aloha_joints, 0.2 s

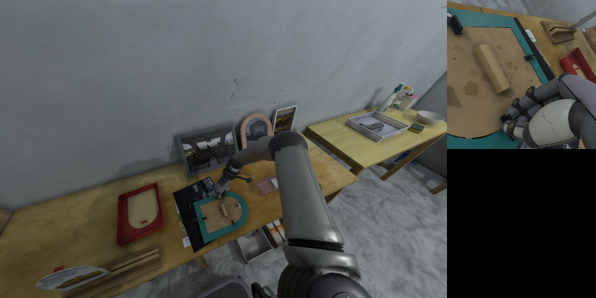R joints 106 28 18 78 7 -51 -130, 462 -158 30, -1 1 -100, -30 95 1, 0, tips 13 33 104, 20 46 105, 4 44 105, -8 36 47. Torso joints 752. Base. Head -22 44. Camera 125 -32 689, 67 -27 -69, -37 -93 0
[1.856, 0.485, 0.308, 1.369, 0.121, -0.886, -2.268, 0.00, 0.013, 0.033, 0.104, 0.020, 0.046, 0.105, 0.004, 0.044, 0.105, -0.008, 0.036, 0.047, 0.752, 0.000, 0.000, 0.000, -0.380, 0.765]

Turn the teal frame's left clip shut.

[1.896, 0.524, 0.297, 1.443, 0.162, -0.794, -2.208, 0.00, 0.013, 0.032, 0.104, 0.020, 0.047, 0.105, 0.004, 0.044, 0.105, -0.008, 0.036, 0.047, 0.751, 0.000, 0.000, 0.000, -0.377, 0.765]
